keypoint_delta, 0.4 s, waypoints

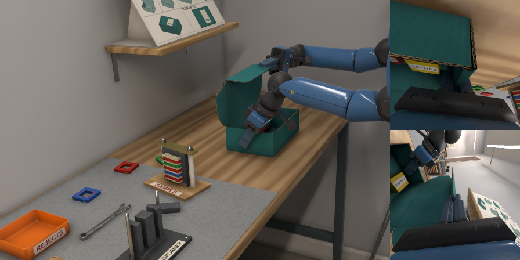R 202 371 1515, -67 -3 -74, 9 -99 -5, 5. L 118 559 1331, -44 86 26, -50 0 -86, 13. Base. Camera 595, -2 36 93, 100 7 0

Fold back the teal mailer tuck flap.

R497511501487540507515450490 L499502500508501510495501488 B500500500
